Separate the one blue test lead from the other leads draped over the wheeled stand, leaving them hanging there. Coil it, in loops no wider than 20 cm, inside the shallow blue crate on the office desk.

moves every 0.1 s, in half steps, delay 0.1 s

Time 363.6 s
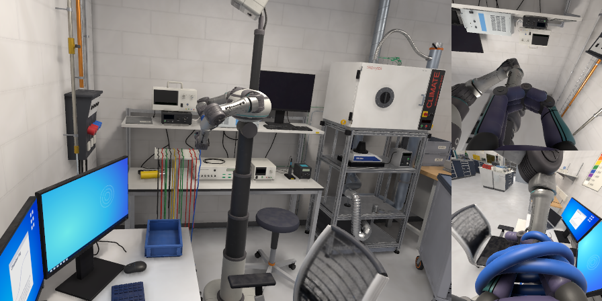C515 R481574659522523405408471472000t500522580i508482587m492483588e469561756 L466594685480486597402501480000t500483572i508512570m492511571e490555615

R502500500502498500500t500504495 L502500502500500500500
Rt500504494
L500500502
hold
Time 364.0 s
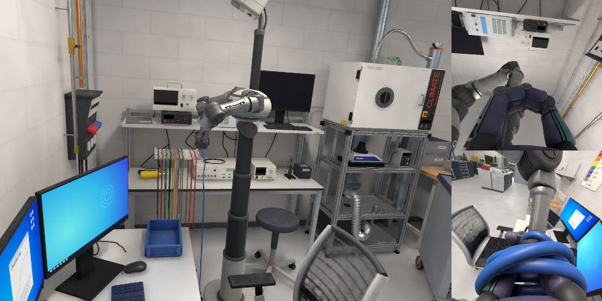C515 R481574659522523405408472472000t500522581i508482587m492483588e469559755 L466594686480489597402501480000t500483572i508512570m492511570e490553614

R500496500500500504500t500504495
Rt500503497
hold
Rt500503496
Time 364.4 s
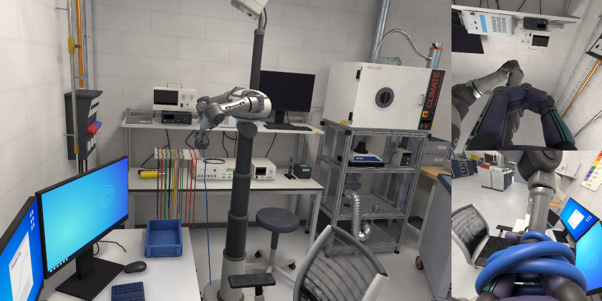C515 R481574659521523405408472472000t500522580i508482587m492483588e469559755 L466593686480487597402501480000t500484572i508512570m492511570e490554615

Rt500504495
hold
hold
Rt500504494
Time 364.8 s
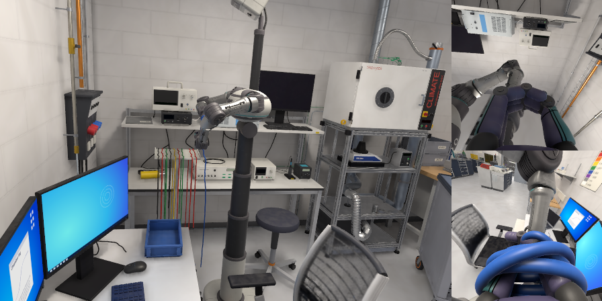C515 R481574659521523405408472472000t500522581i508482587m492483588e469559755 L466593685480487597402501480000t500483572i508512570m492511570e490554615

hold
hold
Rt500503496
hold
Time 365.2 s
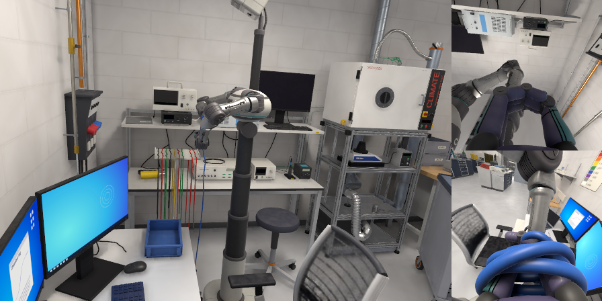C515 R481574659521523405408472472000t500522580i508482587m492483588e469559755 L466593685480487597402501480000t500483572i508512570m492512570e490554615

hold
hold
Rt500504495
hold
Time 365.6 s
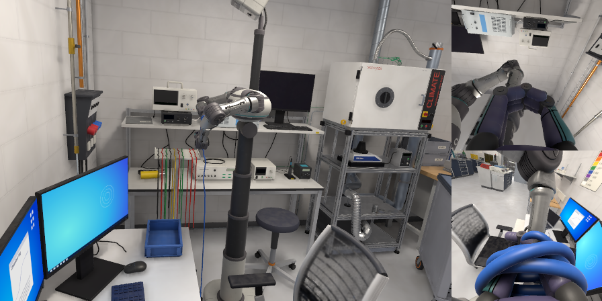C515 R481574659521523405408472472000t500522581i508482587m492483588e469559755 L466593685480487597402501480000t500484572i508512570m492511570e490554615

hold
hold
hold
hold
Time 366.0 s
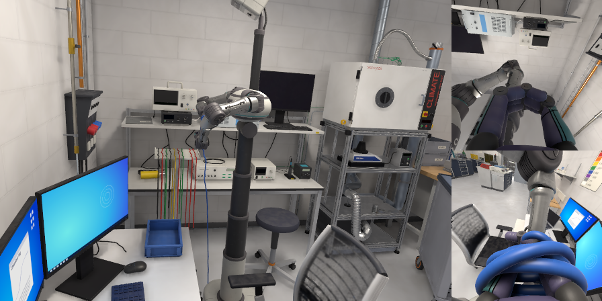C515 R481574659521523405408472472000t500522581i508482587m492483588e469559755 L466593686480487597402501480000t500483572i508512570m492512570e490554615

hold
hold
Rt500504494
hold
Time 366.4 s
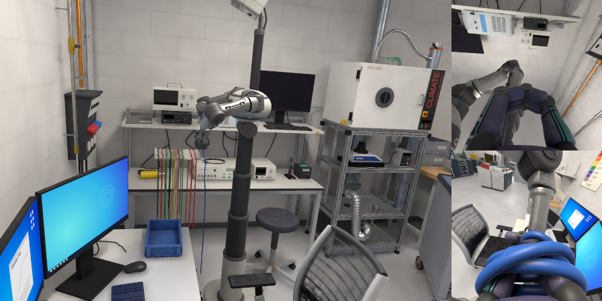C515 R481574659521523405408472472000t500522581i508482587m492483588e469559755 L466593686480487597402501480000t500483572i508512570m492512570e490554615

hold
Rt500503496
hold
hold
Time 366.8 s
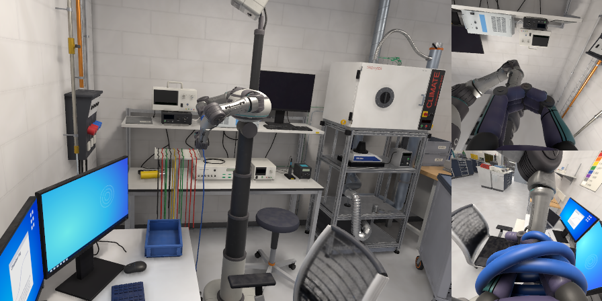C515 R481574659521523405408472472000t500522580i508482587m492483588e469559755 L466593685480487597402501480000t500484572i508512570m492512570e490554615

hold
hold
Rt500504495
hold
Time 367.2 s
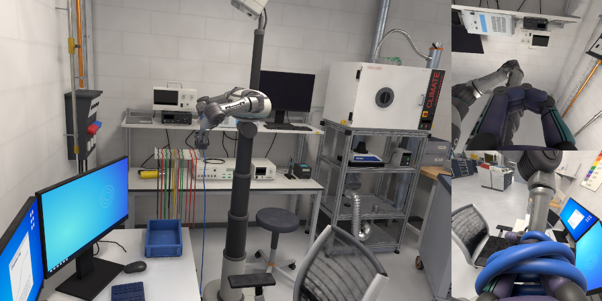C515 R481574659521523405408472472000t500522581i508482587m492483588e469559755 L466593685480487597402501480000t500483572i508512570m492512570e490554615

hold
hold
hold
hold
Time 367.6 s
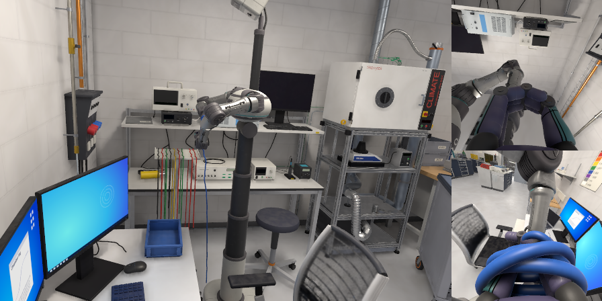C515 R481574659521523405408472472000t500522581i508482587m492483588e469559755 L466593686480487597402501480000t500483572i508512570m492512570e490554615

hold
hold
Rt500504494
hold
